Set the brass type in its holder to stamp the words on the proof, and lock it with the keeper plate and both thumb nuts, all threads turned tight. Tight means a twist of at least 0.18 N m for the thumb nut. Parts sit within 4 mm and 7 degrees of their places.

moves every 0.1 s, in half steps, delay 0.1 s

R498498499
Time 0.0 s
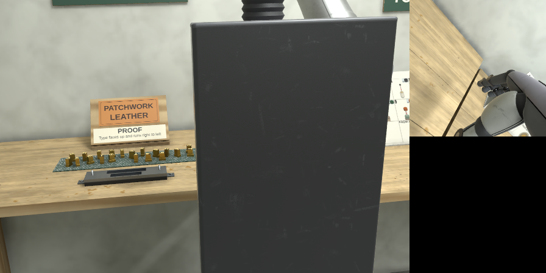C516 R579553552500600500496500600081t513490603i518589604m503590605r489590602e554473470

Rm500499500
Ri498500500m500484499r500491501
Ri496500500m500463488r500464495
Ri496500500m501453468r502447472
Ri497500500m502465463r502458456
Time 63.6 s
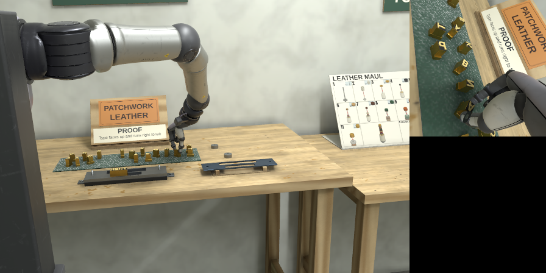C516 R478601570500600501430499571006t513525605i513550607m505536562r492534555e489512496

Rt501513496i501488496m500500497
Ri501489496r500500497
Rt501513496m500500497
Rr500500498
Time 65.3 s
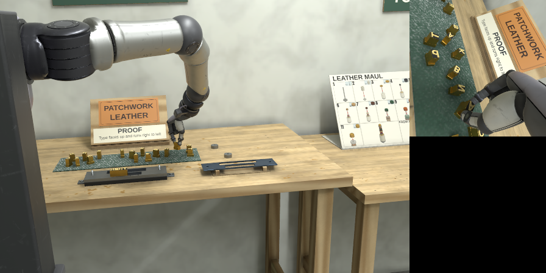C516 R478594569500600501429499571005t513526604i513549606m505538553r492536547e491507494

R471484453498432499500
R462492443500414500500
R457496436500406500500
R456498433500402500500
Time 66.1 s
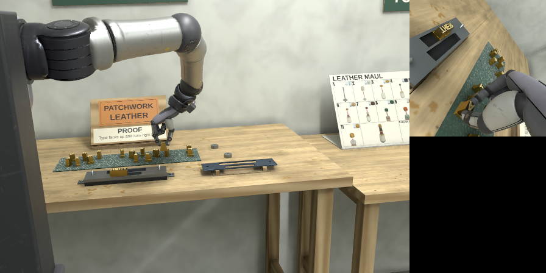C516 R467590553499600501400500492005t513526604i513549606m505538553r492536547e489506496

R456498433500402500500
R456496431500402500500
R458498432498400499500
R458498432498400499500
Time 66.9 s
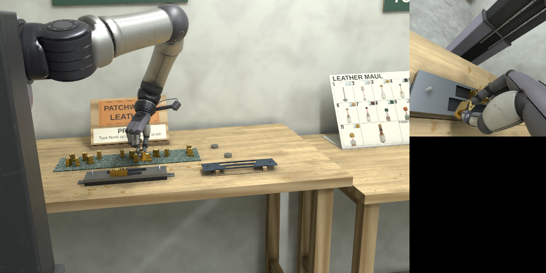C516 R454590531499600500463500407005t513526604i513549606m505538553r492536547e482500502

R466500447500424500500
R476502463500446500500
R486502479
hold
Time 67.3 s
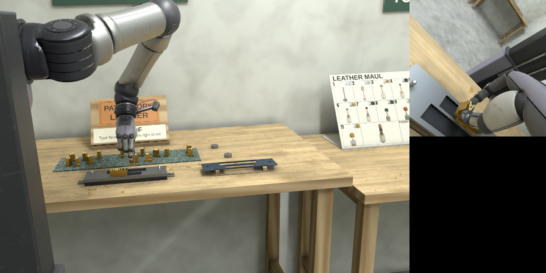C516 R448591523499600499507499400005t513526604i513549606m505538553r492536547e477497505

hold
hold
R495508496507500498500
R494516495514500496500
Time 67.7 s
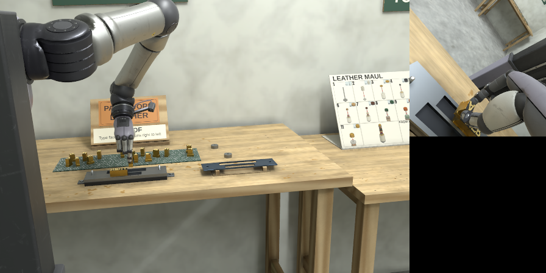C516 R448591522499600499513499401005t513526604i513549606m505538553r492536547e477497505

R495524493515502497500
R497524495514502499500
R499520494510500500500
R498516496
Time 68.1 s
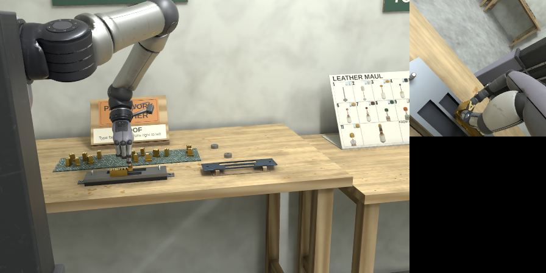C516 R447594521500600506512506401005t513526604i513550606m505538553r492536547e477497505

R497510497
R498508499
R500504497
R499504494
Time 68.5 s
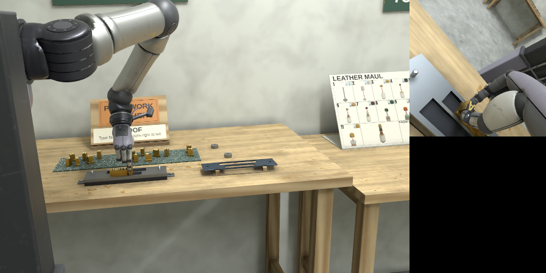C516 R447597521500600509513509401005t513526604i513550606m505538553r492536547e477497505

R498502496496500499500
R497504500488502498500
R496504505484500497500t500511497
R495506506483500496500
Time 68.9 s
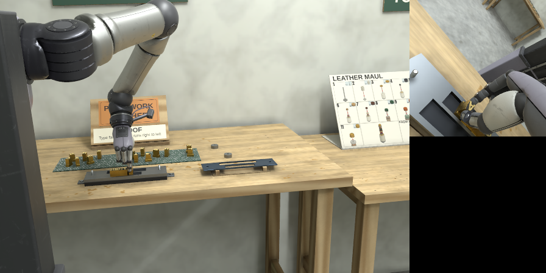C516 R448597520500600507513507401005t513526604i513549606m505538553r492536547e476498506

R492504504
R492502501493500499500
hold
hold
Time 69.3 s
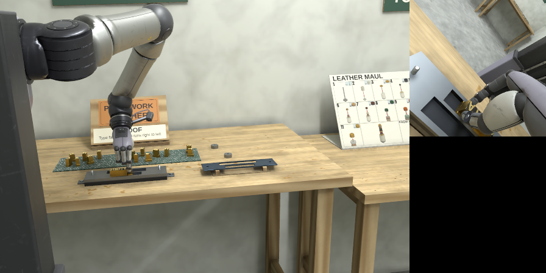C516 R447599521502600499513499401005t513526604i513549606m505538553r492536547e473501508

hold
Rt501509498i502491497
Rt500503499i500497499
Rt500499500i500501500
Rt500498500i500502500
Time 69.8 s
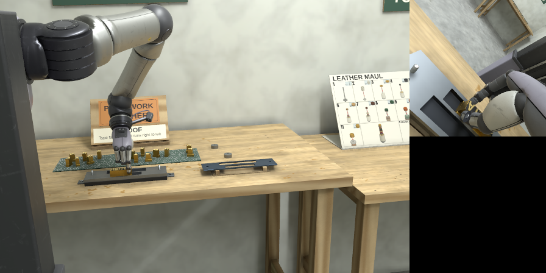C516 R447599521502600498513498401006t513525604i513550606m505538553r492536547e473501509

Rt500497500i500503500
R498500499t499496500i499504500
Rt500494500i499508500m500499504r500499504
Rt500497500m500499503r500498505
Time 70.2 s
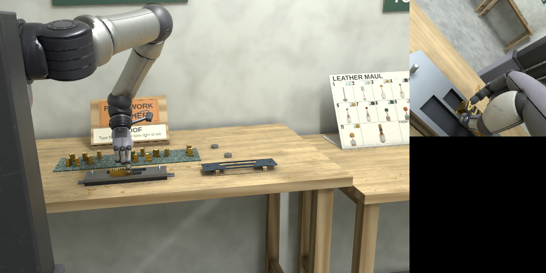C516 R447599521501600498513498401012t513521604i513554606m505538553r492536547e473501509

Rt500499500i500504499m500499506r500498505
Rm500500504r500499504
Rr500500503
Rm500500502
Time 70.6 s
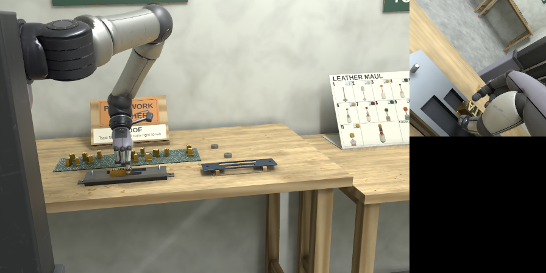C516 R447599521502600498513498401016t513519604i513560605m505536559r492533554e473501509

Rm500500502
Ri500499500m500500502r500500501
Rm500500502
R498494499
R498488499
R498480499
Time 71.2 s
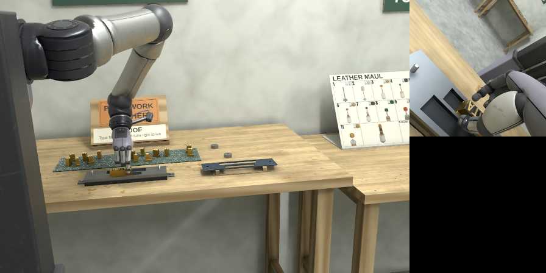C516 R447598521502600498513498401016t513519604i513559605m505536562r492534555e473501509

R498472499
R498474499
R494480501500502500500
R483482512500510500500
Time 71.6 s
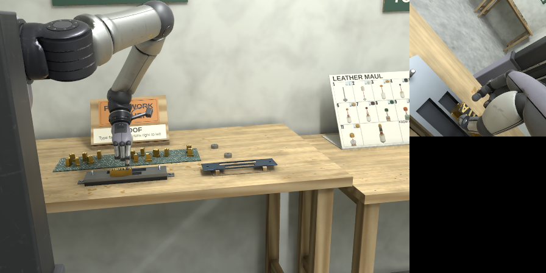C516 R447595521502600498513498401016t513519604i513559605m505536562r492534555e474499508

R466482529500522500500
R444484553500538500500
R426492571500550500500
R412496586502558501500
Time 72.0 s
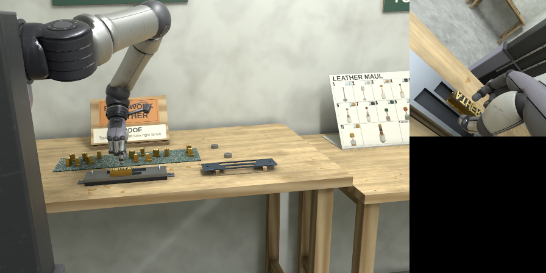C516 R441592526501600498499498400016t513519604i513559605m505536562r492534555e472498509

R405498591502562501500
R404498589503564503500
R404498589502564501500
R404498589503564500500
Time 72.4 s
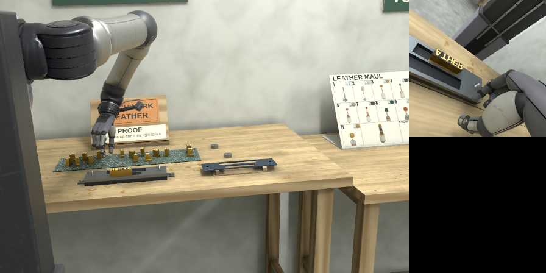C516 R426592541500600498466499406016t513519604i513559605m505536562r492534555e462504514

R407500589503564500500
R418500575504556501500
R436502559503544503500
R461500535502528501500
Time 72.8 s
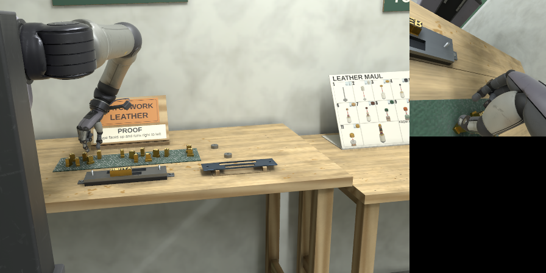C516 R412592555500600499437499423016t513519604i513559605m505536562r492534555e452510517

R480500518
hold
hold
hold
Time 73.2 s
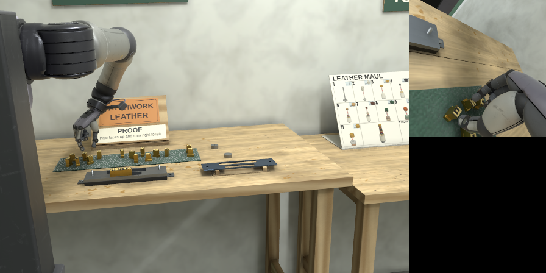C516 R409593558500600499430499429016t513519604i513559605m505536562r492534555e448513518

hold
R498506499501498498500
R498514499
R497524497
R497528497
R497530497
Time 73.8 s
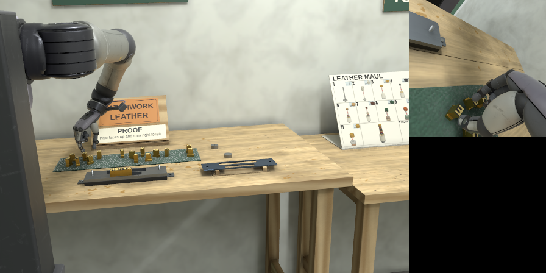C516 R409595558500600500431500428016t513519604i513559605m505536562r492534555e447515518

R498528499
R500524497
R500518497
hold
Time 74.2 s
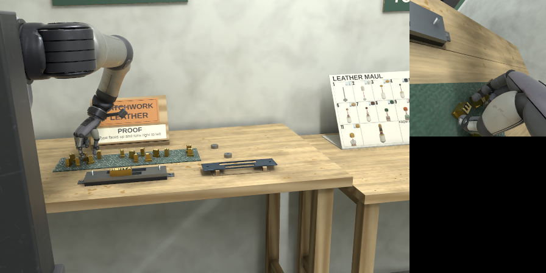C516 R409599558500600500431500428016t513519604i513559605m505536562r492534555e445519518

R498504499
hold
hold
hold
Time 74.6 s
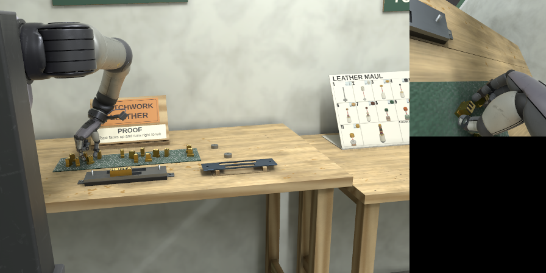C516 R409601558500600500431500428016t513519604i513559605m505536562r492534555e445520518

Rt500504500i500497500
Rt500505500i500496500
Rt500505500i500496500
Rt500504500i500496500
Rt500504500i500496500
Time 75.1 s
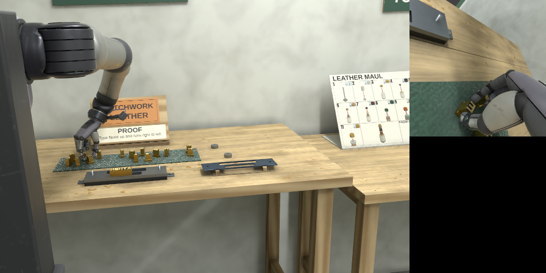C516 R409601558500600500431500428009t513524604i513555605m505536562r492534555e445520518

Rt500504500i500496500
Rt500504500i501496500
Rt500502499i500498499
Rt500506498i501494498m500500499r500500499
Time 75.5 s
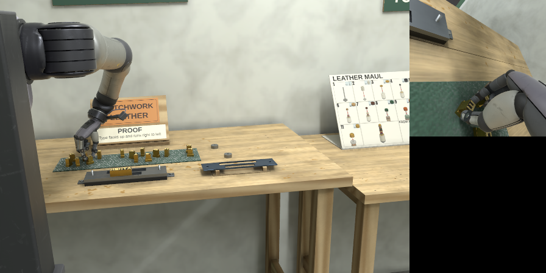C516 R409601558500600500431500428005t513527605i513553606m505536562r492534555e445520518

Rt501510496i502490496m500500497r500500497
Rt501511497
Ri501490497m500500497
Rm500500497r500500498
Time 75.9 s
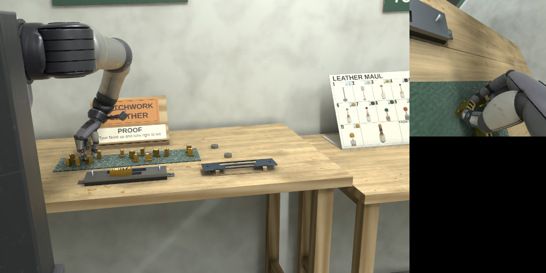C516 R409601558500600500431500428004t513528604i514552605m505536559r492534553e445520518

Rr500500498
Rm500500497r500500498
hold
Rm500500498r500500498
hold
R497496497m500501498r500501498
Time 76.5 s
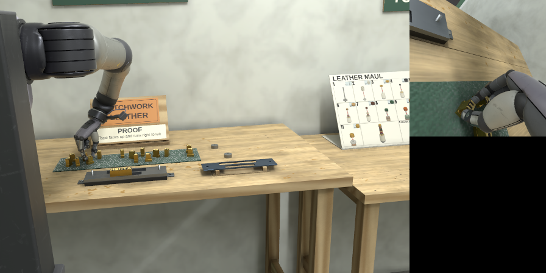C516 R409601558500600500431500428004t513528604i513552605m505537555r492534550e445520518

R497482497
R498464499
R500450497
R501446496502502501500r500501499
